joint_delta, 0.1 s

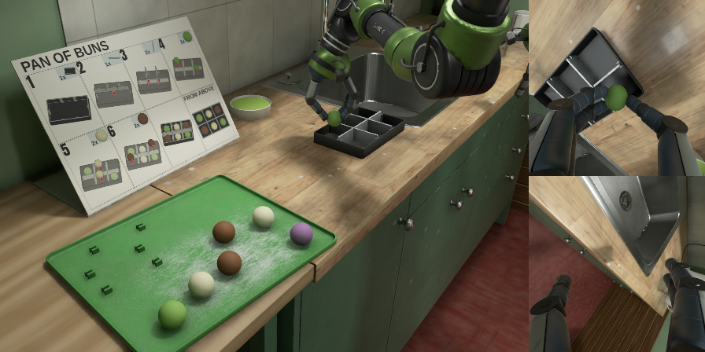R joints 11 -5 113 0 -109 -1, 508 -299 128, 63 -11 -77, 76 -13 64, 126, tips 0 -75 146, 12 74 147, -12 74 147. L joints -10 13 85 -32 -92 -103, 554 179 74, -5 -13 -99, 34 93 -14, 23, tips 0 20 145, 12 -20 146, -12 -19 146. Torso joints 818. Base. Camera -366 783 540, 78 -37 -50, -43 -90 -1

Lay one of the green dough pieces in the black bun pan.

Ri500500500m500500500 L501501489503509502485t500494498i500506498m500505498 B500500500
